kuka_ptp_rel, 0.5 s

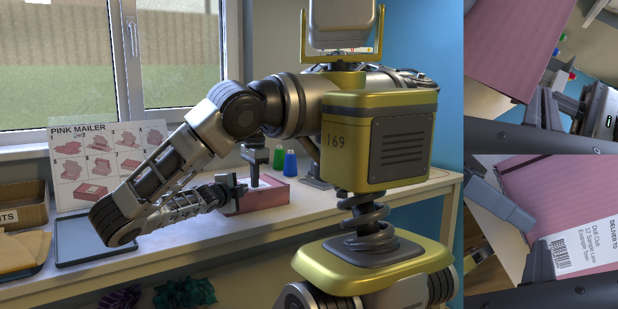R joints 107 6 -124 92 109 -59 -12, 417 2 88, 0 0 -100, 100 -3 0, 0. L joints 14 49 -55 116 1 0 139, 406 46 82, 57 -81 -14, 23 0 97, 3. Torso joints 349. Base. Camera -527 468 420, 90 -37 -22, -39 -92 -2

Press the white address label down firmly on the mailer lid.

R: PTP_REL {A1 7.88, A2 9.05, A3 2.43, A4 6.19, A5 4.02, A6 -5.44, A7 -4.39}
R: GRIP(82.5)
L: PTP_REL {A1 1.20, A2 9.01, A3 2.90, A4 11.39, A5 4.43, A6 -4.39, A7 2.68}
L: GRIP(79.0)
SET_torso({t1 0.9})
